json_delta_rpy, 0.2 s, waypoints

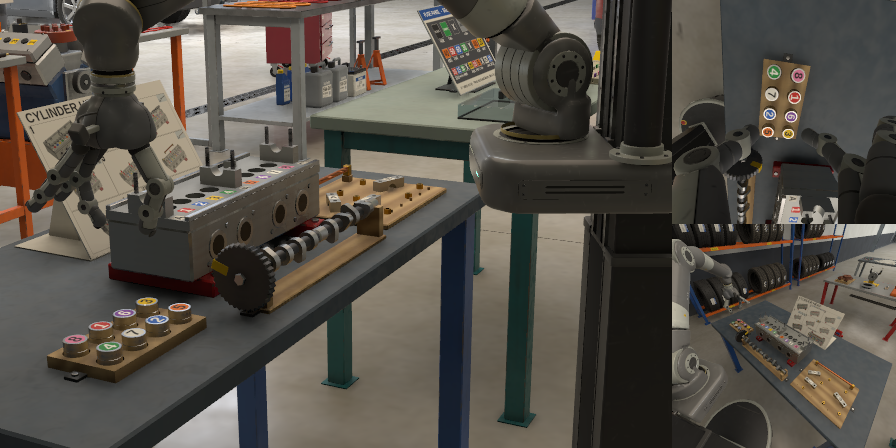R 684 231 203, 3 -2 -100, 94 -35 4, 57, tips 0 -46 176, 30 121 160, 0 34 178, -30 121 160. Base. Camera 327 1646 614, 3 -96 -29, -100 -3 -1

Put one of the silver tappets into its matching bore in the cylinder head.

{"arm": {"position": {"x": 9.6, "y": 15.3, "z": -6.7}, "rotation": {"roll": 0.2, "pitch": -1.0, "yaw": -4.8}, "grip": 0.29, "thumb": {"thumb_x": 0.0, "thumb_y": 10.0, "thumb_z": -1.0}, "index": {"index_x": 0.0, "index_y": 2.5, "index_z": -2.5}, "middle": {"middle_x": 0.0, "middle_y": -7.5, "middle_z": -2.0}, "ring": {"ring_x": 0.0, "ring_y": 2.5, "ring_z": -2.4}}}
